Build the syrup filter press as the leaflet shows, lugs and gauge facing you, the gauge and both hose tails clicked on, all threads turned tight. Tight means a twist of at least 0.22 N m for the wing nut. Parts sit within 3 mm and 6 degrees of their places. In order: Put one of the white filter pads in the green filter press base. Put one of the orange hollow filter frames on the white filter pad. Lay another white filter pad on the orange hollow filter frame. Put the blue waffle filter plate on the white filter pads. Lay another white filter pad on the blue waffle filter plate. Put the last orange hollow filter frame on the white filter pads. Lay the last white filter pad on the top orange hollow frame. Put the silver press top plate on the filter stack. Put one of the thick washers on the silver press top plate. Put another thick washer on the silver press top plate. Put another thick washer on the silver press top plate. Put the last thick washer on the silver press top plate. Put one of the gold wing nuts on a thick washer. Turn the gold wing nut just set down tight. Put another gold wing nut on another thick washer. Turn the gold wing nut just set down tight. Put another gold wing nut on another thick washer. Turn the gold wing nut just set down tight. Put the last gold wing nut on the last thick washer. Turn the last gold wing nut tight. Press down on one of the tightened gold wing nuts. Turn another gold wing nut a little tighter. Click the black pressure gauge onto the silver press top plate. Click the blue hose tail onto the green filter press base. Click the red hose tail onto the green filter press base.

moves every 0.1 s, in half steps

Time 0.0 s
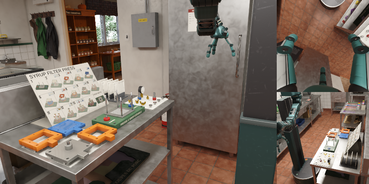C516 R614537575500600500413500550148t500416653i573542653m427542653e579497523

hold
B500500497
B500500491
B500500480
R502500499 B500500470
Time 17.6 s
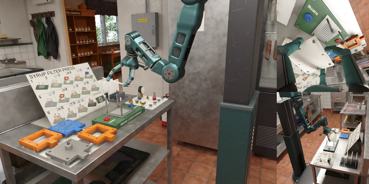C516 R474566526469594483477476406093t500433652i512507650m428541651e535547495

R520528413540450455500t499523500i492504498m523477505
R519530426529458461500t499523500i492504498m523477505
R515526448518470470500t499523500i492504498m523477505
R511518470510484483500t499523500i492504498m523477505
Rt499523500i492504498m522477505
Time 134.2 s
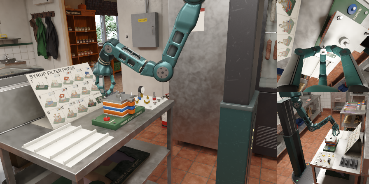C516 R450573513499600502581502441016t500484652i515508652m486508652e523544489

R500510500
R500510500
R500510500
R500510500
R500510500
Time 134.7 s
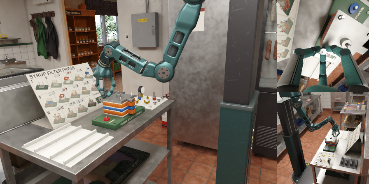C516 R450576513499600502581502441016t500484652i515508652m486508652e524544489

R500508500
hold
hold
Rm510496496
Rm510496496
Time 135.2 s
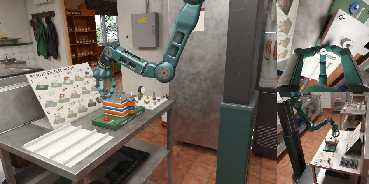C516 R450577513499600502581502441016t500484652i515508652m486508652e525544489

Rt500504498i494496497m505498498
R500502500t500499500i500500501m500500499
Ri501500500m499500500
Rt500498500i501501500m499501500
Rt500498500i502501500m499501500
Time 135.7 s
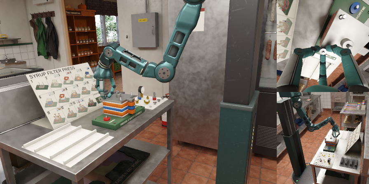C516 R450577513499600502581502441020t500482652i516509653m484509652e525544489

Rt500497500i503501500m498501500
Rt500494500i506504500m495503500
Ri507504500
Ri506504500
Ri504503500m498501500
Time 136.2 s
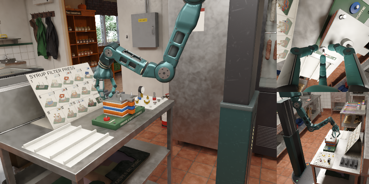C516 R450577513499600502581502441033t500476652i523513652m480512652e525544489

R501492502i502501500
R504480502500502500500i499499500
R515462514497506499500
R531448530497512499500
R553450548496520501500
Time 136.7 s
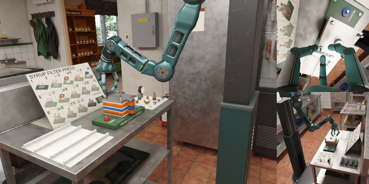C516 R455568517499600500577501437033t500476652i522513652m479512652e524544491

R574464565496528501500
R590490574498532501500
R597516576500534500500
R598536575500534500500
R598548571501534497500
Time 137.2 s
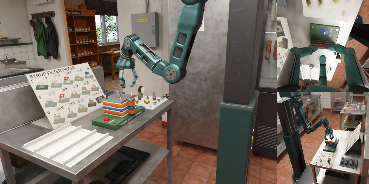C516 R479570537498600499555500417033t500476652i522513652m479512652e536547493

R597554566501532497500
R598556564503530498500
R597560562503530498500
R595566560503530498500
R588568556502530499500
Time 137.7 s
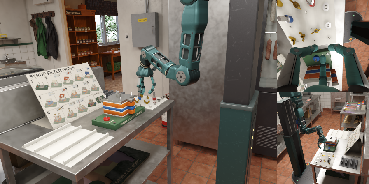C516 R505586553499600500530500404033t500476652i522513652m479512652e550549489

R579568550501526497500
R561558538501520497500
R540544526501514497500
R519524514502508499500
R506508505
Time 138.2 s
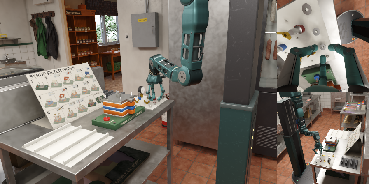C516 R517598561500600499516499401033t500476652i522513652m479512652e552550487

hold
R500500500
hold
R500504500
R498512501
R497520499
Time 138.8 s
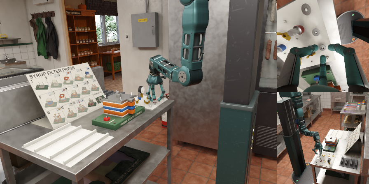C516 R517599561500600500516500401033t500476652i522513652m479512652e552550487

R497524499
R500522500
R500516500
R500508500
hold
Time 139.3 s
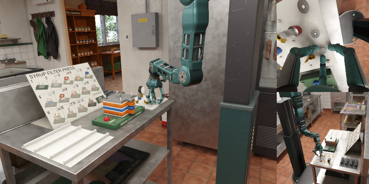C516 R516604561500600500516500401033t500476652i522513652m479512652e552550487

hold
R500502500t500503500i497498500m503498500
Rt500504500i496498500m504498500
Rt500504500i496498500m504498500
Rt500504500i496498500m504497500
Rt500504500i496498500m504497500
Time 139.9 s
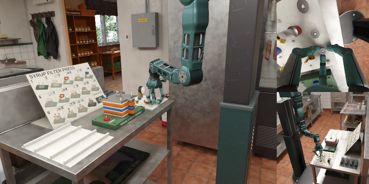C516 R516604561500600500516500401024t500480652i518510652m483510653e552550487

Rt500504500i496498500m504497500
Rt500504500i496497500m505497500
R500498500t500501500i498499499m502499499
R500490500t500504498i494497497m506496497
R498476497502498499500t500507496i490494494m510494494
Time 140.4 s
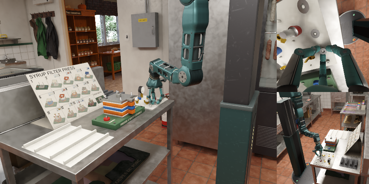C516 R516603561500600500516500401018t500483653i516509653m486508653e552550487

R485454486502494499500t500508496i489494494m511493494
R469434470502488499500
R450420449503480501500m511494494
R433416432503472501500
R423418420501468502500
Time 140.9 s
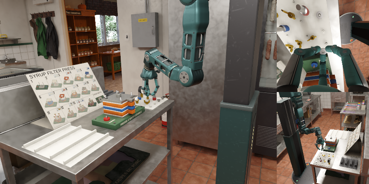C516 R507586551500600503530503405016t500484652i515509652m486508652e553550485

R418420413501466504500
R416426407501464504500
R418434403499462506500
R422450394497460502500
R426466386496458501500
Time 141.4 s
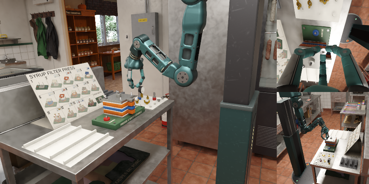C516 R485568526496600504559505419016t500484652i515509652m486508652e547549487

R432488384495458496500
R439506391495462493500
R454518415495470493500
R468518444495480496500
R485512471497490499500
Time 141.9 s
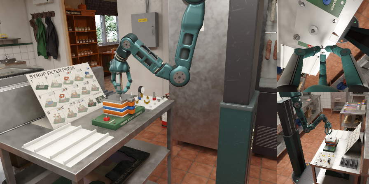C516 R472569502500600500580500440016t500484652i515509652m486508652e540548485

hold
hold
hold
hold
R499504503499500506500
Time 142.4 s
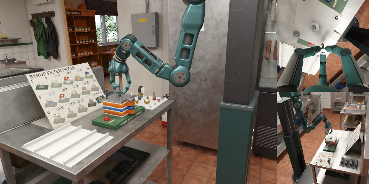C516 R471569501500600500581500441016t500484652i515509652m486508652e540549484

R499510503497500509500
R501510502497500509500
R501508502498500508500
R503510501
R500510500
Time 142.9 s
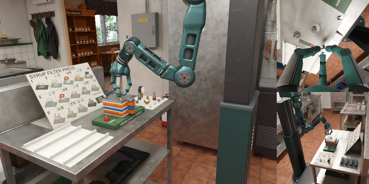C516 R471571501493600498581505441016t500484652i515509652m486508652e545549484

R499510498
R499510498
R500512500
R501510502
R501510502
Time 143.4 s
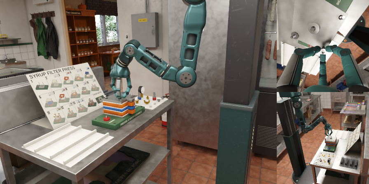C516 R471574501493600498581505441016t500484652i515509652m486508652e547549484

R500510500
R500510500
R500510500
hold
hold
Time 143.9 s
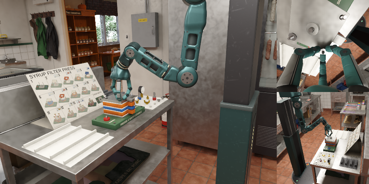C516 R471577501493600498581505441016t500484652i515509652m486508652e548550484

hold
R500500500t500503498i495497498m506497497
R500502500t500501500i499500500m501500500
Rt500499500i501500500m499500500
Rt500498500i501501500m499501500
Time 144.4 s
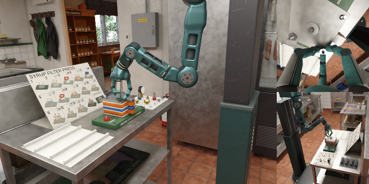C516 R471577501493600498581505441019t500482652i516509652m485509653e548550484

Rt500498500i502501500m498501500
Rt500497500i503502500m498501500
Rt500494500i506504500m494503499
Ri507504500
Ri507504500
